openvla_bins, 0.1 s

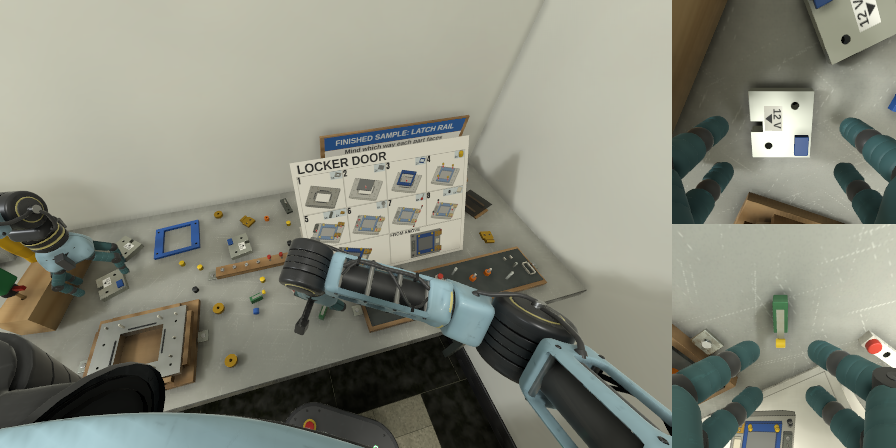R -24 155 584, 8 42 90, -95 -25 20, 32, tips 19 -24 131, 19 24 131, -19 24 131, -19 -24 131. L -551 119 617, 1 64 77, 78 -48 39, 75, tips 18 46 131, 19 -46 131, -19 -45 131, -19 46 131. Base. Camera 609, 0 -63 -77

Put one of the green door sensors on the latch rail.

128 128 128 128 128 128 73 128 128 128 128 128 128 128 128 128 128 128 128 128 128 128 128 128 128 172 128 128 128 128 128 128 128 128 128 128 128 128 128 128 128
